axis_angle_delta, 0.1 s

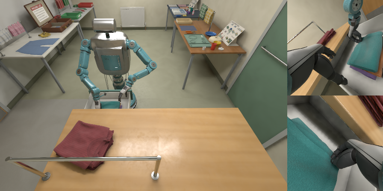R 564 -91 693, -23 -1 -97, 97 2 -23, 0, tips 16 46 122, 22 58 124, 5 57 124. L 510 154 817, 21 -14 -97, -80 54 -26, 88, tips 15 5 124, 21 -99 126, 4 -98 126. Base. Camera 1414 387 1793, -70 -2 -72, -2 100 -1

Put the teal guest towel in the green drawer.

right position: 0.0 0.0 0.3; rotation: 0.01 -1.00 0.00 3.3; thumb: 0.1 1.2 -0.5; index: -0.1 -1.1 -0.4; middle: 0.0 -0.3 -0.1
left position: 0.0 0.0 0.0; gripper: 8.8; thumb: 0.0 0.0 0.0; index: 0.0 0.0 0.0; middle: 0.0 0.0 0.0
base: 0.0 0.0 0.0
